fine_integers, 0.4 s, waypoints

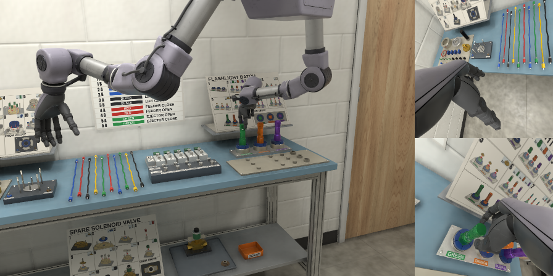R 396 -394 1007, -2 0 -100, 71 -70 -1, 22, tips 15 21 124, 23 72 126, 5 44 74, -11 40 66, -27 37 59. L 491 451 1140, -37 -5 -93, -93 -7 37, 96, tips 15 12 123, 26 -105 124, 5 -106 125, -16 -106 122, -40 -102 103. Base. Camera -441 945 1402, 60 -75 -28, -79 -61 -3
39637,-39422,100682,-28945,-12051,225,2224,1506,2076,12419,2275,7238,12571,500,4362,7401,-1133,4034,6607,-2702,3748,5932,49145,45110,114035,20819,-19165,-3484,9600,1502,1198,12309,2592,-10543,12443,500,-10620,12530,-1612,-10634,12168,-3973,-10203,10318,0,0,0

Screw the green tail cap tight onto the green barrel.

39965,-39628,100741,-21017,-23245,24,2258,1517,2112,12421,2235,7213,12567,500,4372,7394,-1141,4042,6538,-2716,3745,5932,49161,45109,114040,20829,-19173,-3488,9600,1501,1198,12309,2592,-10543,12443,500,-10620,12530,-1612,-10634,12168,-3972,-10203,10318,-5,13,1
